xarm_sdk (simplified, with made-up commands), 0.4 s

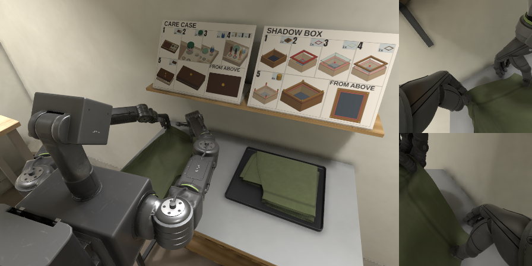R 717 -28 15, -8 8 -99, 99 14 -7, 56, tips 13 5 104, 18 74 105, 3 74 105, -11 74 102, -23 76 92. L 697 105 71, 12 -25 -96, -99 6 -14, 0, tips 15 -42 101, 14 -51 107, 3 -40 103, -10 -38 102, -23 -40 92. Base. Camera -197 -379 782, 76 26 -60, 30 -95 -3
right.set_servo_cartesian([716.9, -27.9, 15.3, -176.2, -5.3, 97.6])
right.set_gripper_position(593)
right.move_thumb(13.0, 4.9, 104.4)
right.move_index(17.9, 73.7, 105.4)
right.move_middle(3.4, 73.8, 105.1)
right.move_ring(-10.6, 74.3, 102.1)
right.move_little(-23.0, 75.6, 91.5)
left.set_servo_cartesian([696.7, 104.5, 71.2, -171.8, -14.0, -95.7])
left.set_gripper_position(0)
left.move_thumb(14.5, -42.3, 101.1)
left.move_index(14.2, -50.7, 107.2)
left.move_middle(3.3, -39.8, 103.1)
left.move_ring(-10.2, -37.9, 102.1)
left.move_little(-23.4, -40.4, 91.7)
base.move(0.0, 0.0, 0.0)

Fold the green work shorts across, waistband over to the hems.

right.set_servo_cartesian([716.2, -27.4, 14.1, -176.0, -5.1, 97.4])
right.set_gripper_position(567)
right.move_thumb(12.5, 7.9, 104.3)
right.move_index(17.9, 72.7, 105.4)
right.move_middle(3.4, 72.5, 104.9)
right.move_ring(-10.6, 69.3, 102.1)
right.move_little(-23.0, 71.6, 91.5)
left.set_servo_cartesian([697.1, 104.4, 71.0, -171.9, -14.0, -95.7])
left.move_thumb(15.5, -54.7, 94.8)
left.move_index(16.2, -30.6, 100.2)
left.move_middle(3.6, -38.4, 101.7)
left.move_ring(-10.2, -37.8, 102.1)
base.move(0.1, -0.1, 0.0)
